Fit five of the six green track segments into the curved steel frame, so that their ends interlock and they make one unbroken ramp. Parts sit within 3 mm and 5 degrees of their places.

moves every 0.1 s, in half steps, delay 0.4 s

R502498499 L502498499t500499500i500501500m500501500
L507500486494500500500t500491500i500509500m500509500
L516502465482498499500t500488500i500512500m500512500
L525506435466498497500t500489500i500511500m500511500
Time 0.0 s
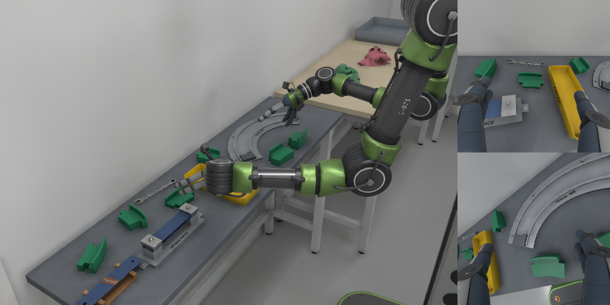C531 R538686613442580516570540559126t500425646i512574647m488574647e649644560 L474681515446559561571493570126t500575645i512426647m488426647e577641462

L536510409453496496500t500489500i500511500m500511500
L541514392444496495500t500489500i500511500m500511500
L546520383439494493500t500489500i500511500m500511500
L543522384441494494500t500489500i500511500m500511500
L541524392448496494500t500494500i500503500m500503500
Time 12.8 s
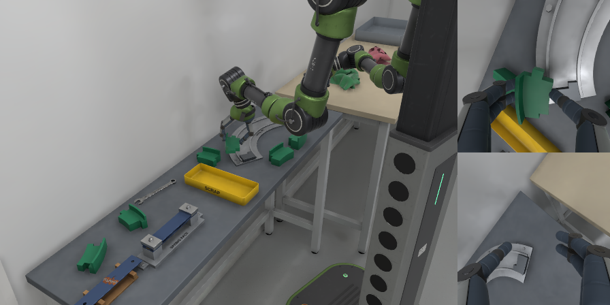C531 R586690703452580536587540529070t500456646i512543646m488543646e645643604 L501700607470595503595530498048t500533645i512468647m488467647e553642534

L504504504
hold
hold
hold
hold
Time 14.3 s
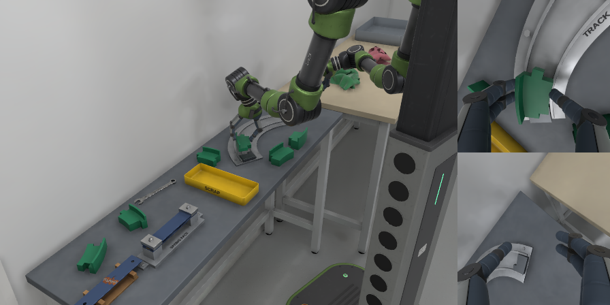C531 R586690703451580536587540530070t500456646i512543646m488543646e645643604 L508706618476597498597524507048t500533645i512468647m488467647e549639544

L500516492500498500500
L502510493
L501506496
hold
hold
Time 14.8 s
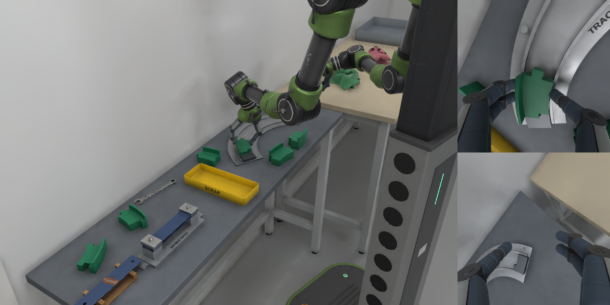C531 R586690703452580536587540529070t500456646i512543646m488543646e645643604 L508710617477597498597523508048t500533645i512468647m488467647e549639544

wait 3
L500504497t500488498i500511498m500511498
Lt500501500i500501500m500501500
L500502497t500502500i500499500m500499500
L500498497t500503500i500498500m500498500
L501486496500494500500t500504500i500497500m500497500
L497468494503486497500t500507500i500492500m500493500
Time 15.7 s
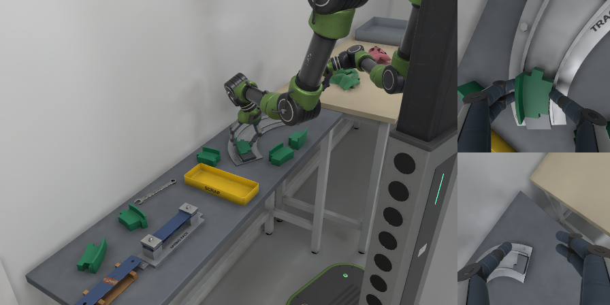C531 R586690703451580536587540530070t500456646i512543646m488543646e645643604 L508711617477597498597523508048t500533645i512467647m488467647e549639544

L490444487507468493500t500508501i500492500m500492500
L478428474513450487500
L457424450519430485500
L437432424523418483500t500501500
L421440404524416485500
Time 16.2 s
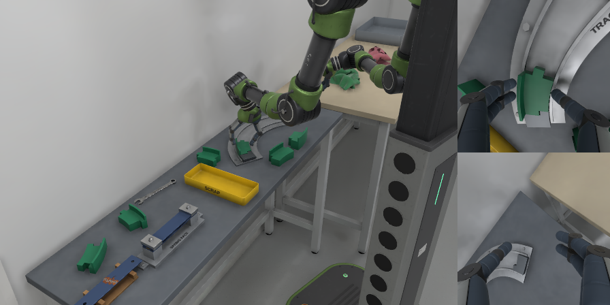C531 R586690703452580536587540529070t500456646i512543646m488543646e645643604 L508709617478598498597522512058t500538645i512463647m488463647e549640543

L412446396524420488500
L408448391524424493500
L407450390523426497500
L408450389523428500500
L408450389521428502500
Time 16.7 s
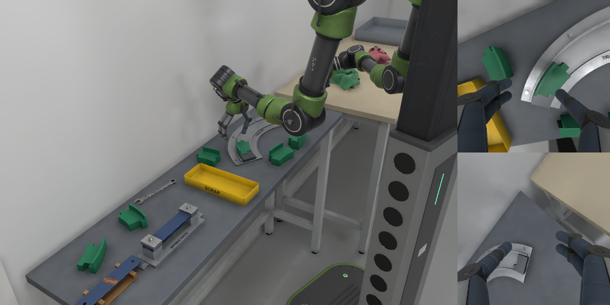C531 R586690703451580536587540530070t500456646i512543646m488543646e645643604 L498694605489599503580507560069t500544646i512457647m488457647e551642532

L409448390523428503500
L409446390521428507500
L411446391522426512500
L412448393521426513500
L411454391520424517500
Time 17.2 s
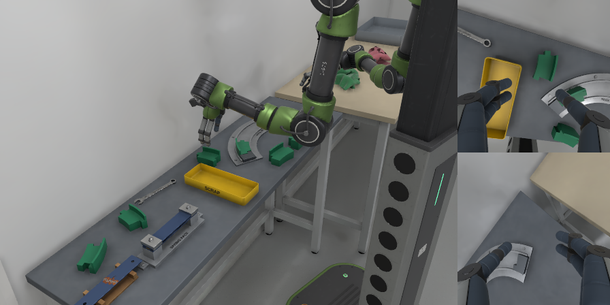C531 R586690703451580536587540530070t500456646i512543646m488543646e645643604 L478683582488598515535490593070t500544646i512457647m488457647e556644522

L409462393518424519500
L415474399514426520500
L422484409511432520500
L436490423507444518500
L451496441504456516500
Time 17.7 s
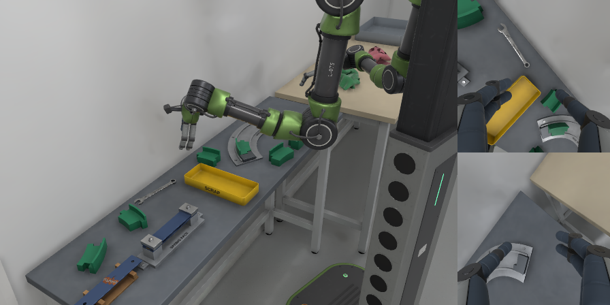C531 R586689703451580536587540530070t500456646i512543646m488543646e645643604 L457671558471593520482473595070t500544646i512457647m488457647e560644519

L471498464501474510500
hold
hold
hold
hold
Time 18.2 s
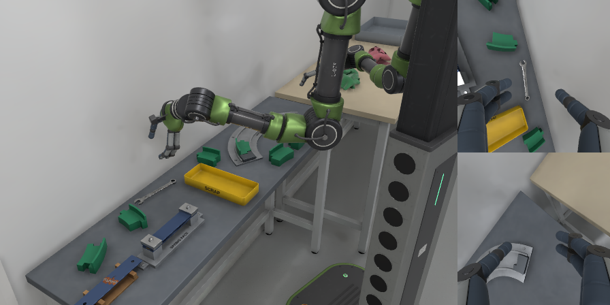C531 R586690703452580536587540530070t500456646i512543646m488543646e645643604 L441667539451587510445461573070t500544646i512457647m488457647e562644519

R501498499 L501500499
Re500508500 L501506499e500508500
R501496499e500516500 L501514499e500516500
Re500528497 L501524499e500526500
Re501534499 L501532499e499534501
Re500542500 L501538499e499542501
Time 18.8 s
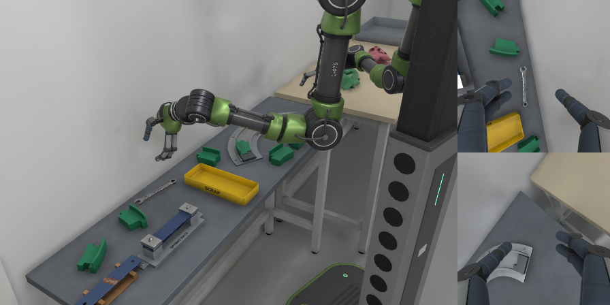C531 R586689703452580536587540530070t500456646i512543646m488543646e645643604 L439667537449586507442460571070t500544646i512457647m488457647e562644519

Re500546500 L501544499e499546501
Re500548500 L501546499e499548501
R501498499e500548503 L501546499e500548500
Re500546503 L501544499e500546500
Re499542504 L501540499e500542500
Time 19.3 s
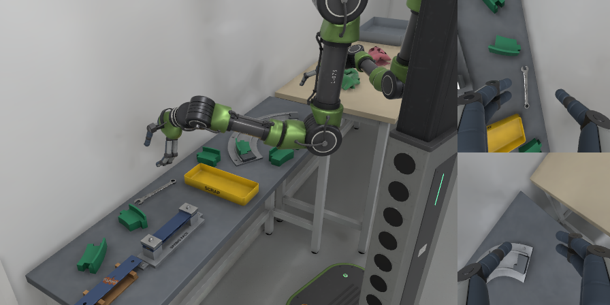C531 R586689703452580536587540530070t500456646i512543646m488543646e645649603 L439673537449586507442460571070t500544646i512457647m488457647e562650519

R501500499e499536504 L501534499e500536500
Re499528504 L501526499e500528500
L501516499e500518500
hold
hold
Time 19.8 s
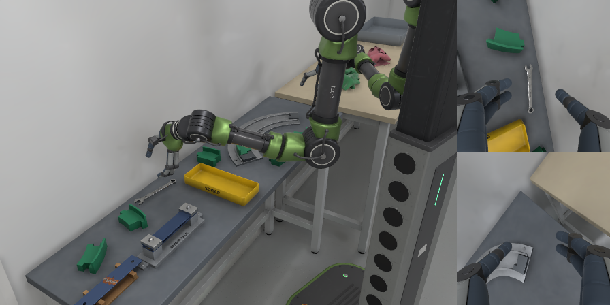C531 R586689703452580536587540529070t500456646i512543646m488543646e645659604 L439683537449586507442460571070t500544646i512457647m488457647e562660519

hold
L488504476497490497500
L471506450492480494500
L450510417486468489500
L435516396480458483500
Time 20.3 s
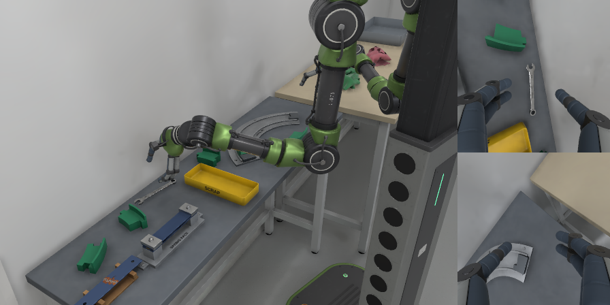C531 R586689703452580536587540530070t500456646i512543646m488543646e645663604 L439687537449586507442460571070t500544646i512457647m488457647e562664519

L424520379479452479500
L420524372479448476500
L420528369482448476500
L420530366483452477500
L420530366486456477500
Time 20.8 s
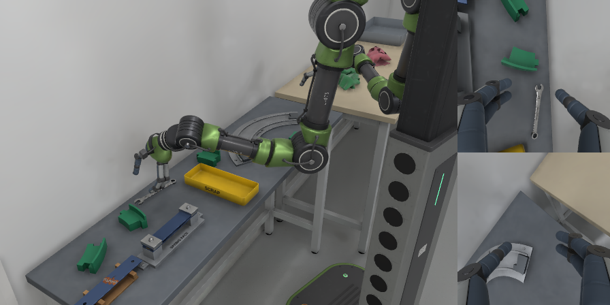C531 R586689703451580536587540530070t500456646i512543646m488543646e645663604 L430690522456589490426471560070t500544646i512457647m488457647e554663519

L421532368488460479500
L427532376490460479500
L435534390492462480500
L450530417495468483500
L468524444496474484500
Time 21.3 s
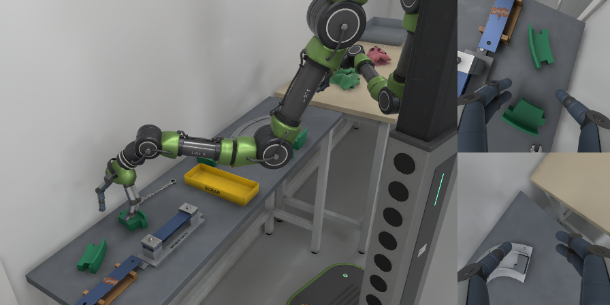C531 R586689703451580536587540530070t500456646i512543646m488543646e645663604 L412697492482593467405492531070t500544646i512457647m488457647e528656515

L485512470
hold
hold
L503498500
hold
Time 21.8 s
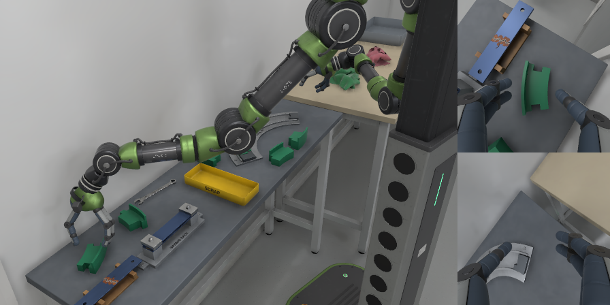C531 R585689703452580536587540530070t500456646i512543646m488543646e645663604 L400704472504592461401508507070t500544646i512457647m488457647e501639508

hold
hold
hold
hold
L504496501
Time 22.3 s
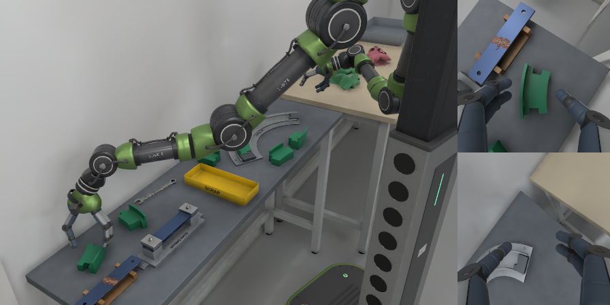C531 R586689703452580536587540530070t500456646i512543646m488543646e645663604 L400704471506592461401508506070t500544646i512457647m488457647e498636507

hold
L504496501
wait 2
L506510500t500497500i500503500m500504500
L506526500t500495500i500504500
L506538500500498500500t500497500i500503500m500503500
L503540500t500494499i500505499m500505499
L503534500t500501500i500501500m500501500
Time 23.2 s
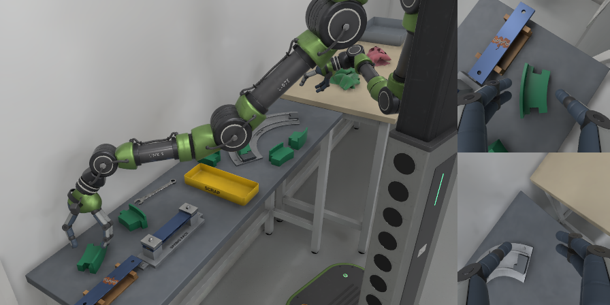C531 R586689703452580536587540530070t500456646i512543646m488543646e645663604 L400704472505592461401508506070t500544646i512457647m488457647e499637507

L503524500t500501500
L503512500
Li500499500m500499500
hold
hold
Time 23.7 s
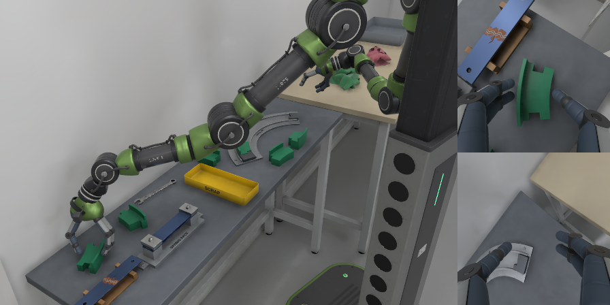C531 R585689703452580536587540530070t500456646i512543646m488543646e645663604 L401712472506592461400509505059t500538645i512462646m488462646e497634507

Lt500496500i500504500m500504500
Lt500488500i500512500m500512500
Lt500488500i500512500m500512500
Lt500488500i500512500m500512500
Lt500495499i500504499m500503499
Lt500486496i500510497m500510497
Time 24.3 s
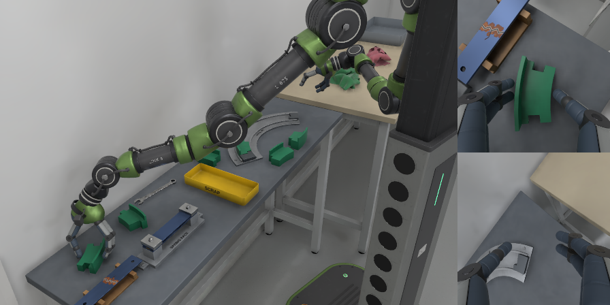C531 R586689703452580536587540530070t500456646i512543646m488543646e645663604 L400713472506592461400508505059t500539646i512462647m488462647e496633507

Lt500477492i500517495m500517495
Lt500475492i500519495m500519495
L503494500t500475492i500521495m500520495
L504482501500504500500
L506464503499508501500
L511438511499520504500
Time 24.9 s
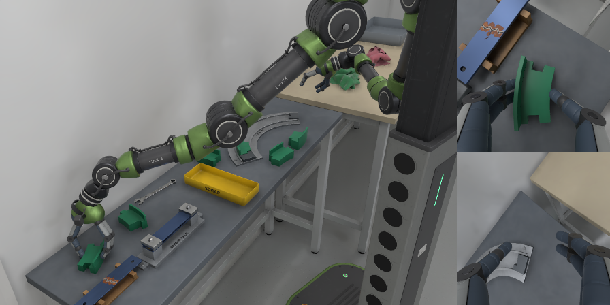C531 R585689703452580536587540530070t500456646i512543646m488543646e645663604 L401714472506592461400508505047t500532645i512468647m488468647e496633507

L524416527500534508500
L546418559501550510500
L568432590501560513500
L582452616503562514500
L589466628504558513500
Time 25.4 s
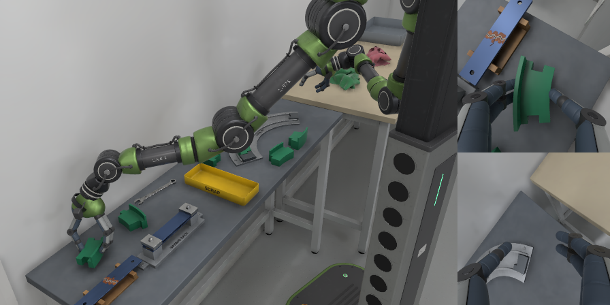C531 R585689703452580536587539530070t500456646i512543646m488543646e645663604 L401707473502592460401507512047t500532645i512468647m488468647e500638508

L590478633504554510500
L590484633506550509500
L590488633506548509500
L590488633507546507500
L592488631507548507500
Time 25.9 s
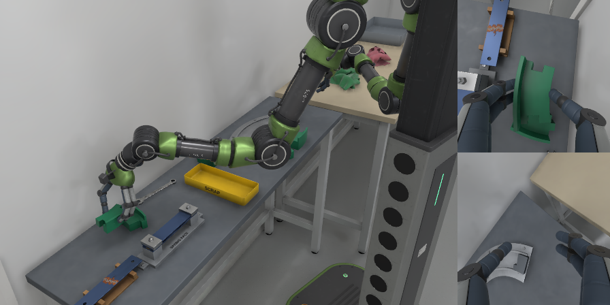C531 R586689703452580536587540529070t500456646i512543646m488543646e645663604 L416695495477591466415498552047t500532645i512468647m488468647e526656514

L590490630508548506500
L589490631510550507500
L589492631510550507500
L589492631511550506500
L589492631511550503500
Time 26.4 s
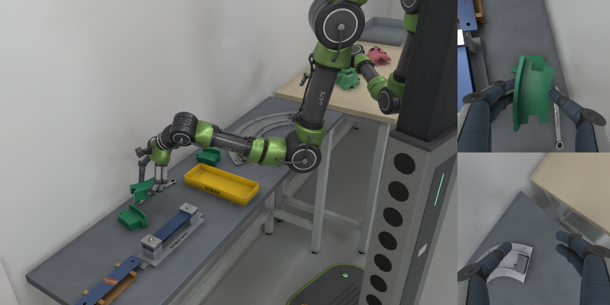C531 R586689703452580536587540530070t500456646i512543646m488543646e645663604 L435692524461590481440490579047t500532645i512468647m488468647e549663519

L589494631511552503500
L586496628511552503500
L582498621511548503500
L574498610511544500500
L561500591510538499500
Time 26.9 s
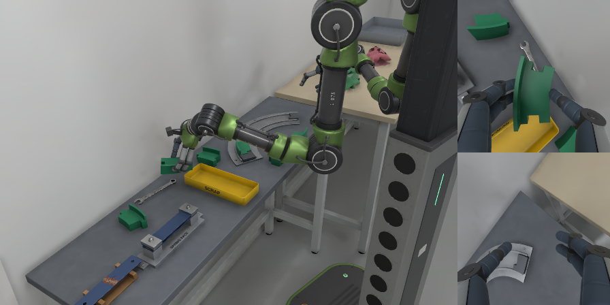C531 R586689703452580536587540529070t500456646i512543646m488543646e645663604 L454690554454588504474483595047t500532645i512468647m488468647e566664519

L547500571508530500500
L529500544
L514500520503508500500
hold
hold
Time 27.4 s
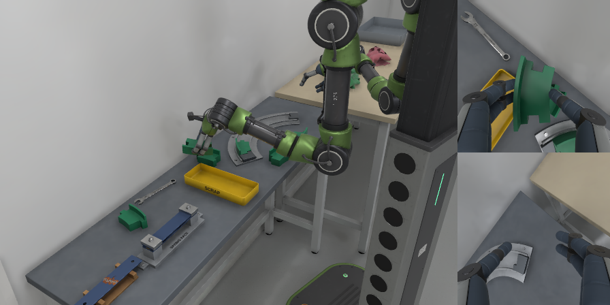C531 R586690703452580536587540529070t500456646i512543646m488543646e645663604 L470689579457587525507476597047t500532645i512468647m488468647e571664516

hold
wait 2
L500498497
L499500496
hold
hold
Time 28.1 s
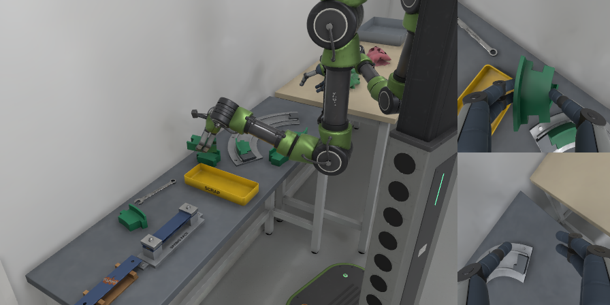C531 R586690703452580536587540530070t500456646i512543646m488543646e645663604 L472690583458586529513474596047t500532645i512468647m488468647e571664516

hold
L501496499
R501490499e500492500 L501488499e497492500
R501474499e500476500 L501472499e499476501
R501454499e499460501 L501454499e497460500
R501440499e500450503 L501440499e496452501
R500436497e500448503 L501438499e496450501
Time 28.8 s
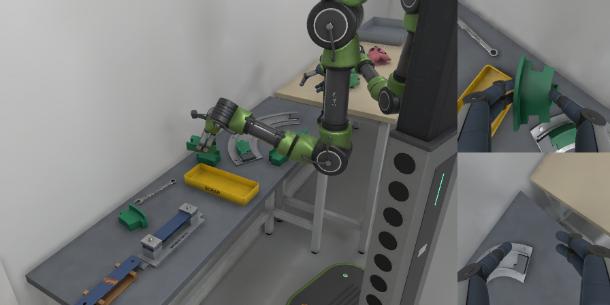C531 R586690703452580536587540530070t500456646i512543646m488543646e645663604 L472690582458586529512474596047t500532645i512468647m488468647e571664516

R500442497e499448501 L501442499e496450501
R501446499e499450501 L501446499e499450501
R501450499e500450500 L501450499e499450501
R501456499e500450500 L501456499e500450500
R501470499e500458500 L501470499e501458499
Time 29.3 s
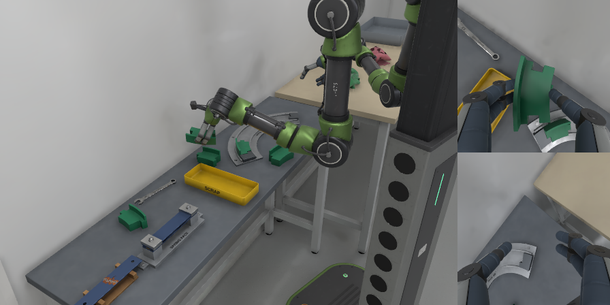C531 R586680703452580536587540529070t500456646i512543646m488543646e645655604 L472680583458586529513474596047t500532645i512468647m488468647e570656516

hold
hold
hold
hold
L503498500500502500500
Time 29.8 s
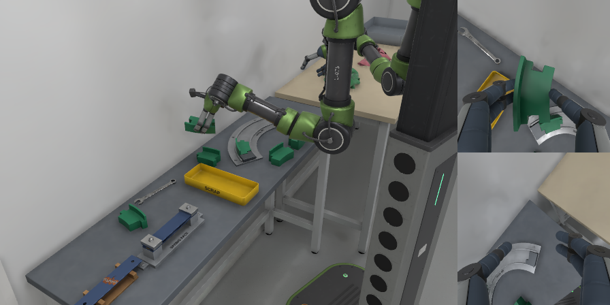C531 R586670703451580536587540530070t500456646i512543646m488543646e645644604 L472670583458586529512474596047t500532645i512468647m488468647e571645516

L513502513497514500500
L524510530494532500500
L540518553490552501500
L550526569486570503500
L558536577483580505500
L560542581483586505500
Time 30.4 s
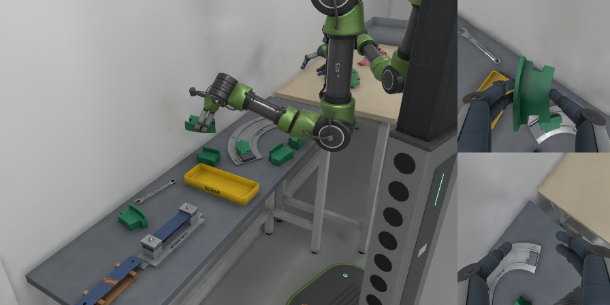C531 R586670703452580536587540530070t500456646i512543646m488543646e645643604 L473670583459586529515475596047t500532645i512468647m488468647e570644516

L561546583484588507500
L561548583487588510500
L563548584487586513500
L565548587490584513500
L567550589491582514500
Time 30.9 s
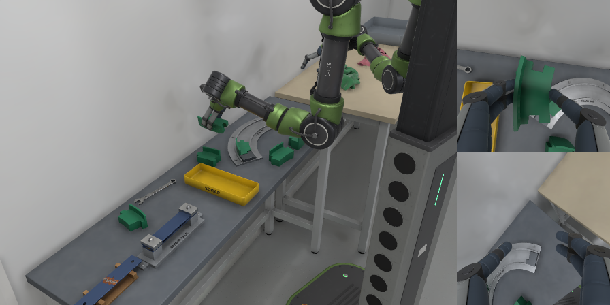C531 R586670703452580536587540529070t500456646i512543646m488543646e645643604 L483677598473589537560486578047t500532645i512468647m488468647e561644521

L567552589494578514500
L563552581497572514500
L557548573498564513500
L543538556498550510500
L529526539498534507500
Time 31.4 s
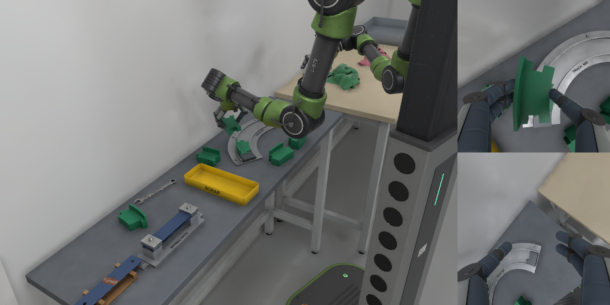C531 R586670703452580536587540529070t500456646i512543646m488543646e645643604 L497689618491591540597499526047t500532645i512468647m488468647e549642533

L515512519500518503500
hold
hold
L500498497
hold
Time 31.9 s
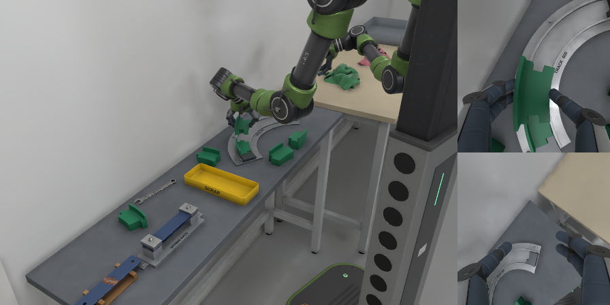C531 R586670703452580536587540529070t500456646i512543646m488543646e645643604 L509699633500592539598508481047t500532645i512468647m488468647e543638546

hold
hold
Lt500477493i500521494m500521494
hold
hold
L500502497500498503500
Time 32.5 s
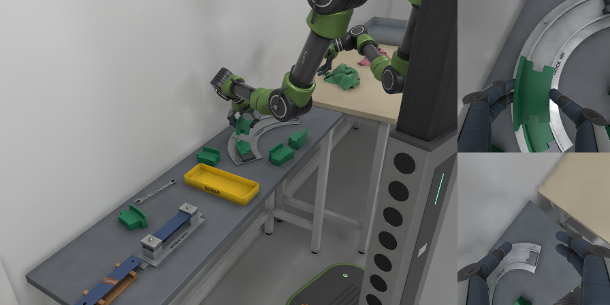C531 R586670703451580536587540529070t500456646i512543646m488543646e645643604 L509700634502592540597508478047t500532645i512468647m488468647e543637547

L499508499501498504500
L500518497
L501526499
L501530499
L501530499
L500532497
L501532496
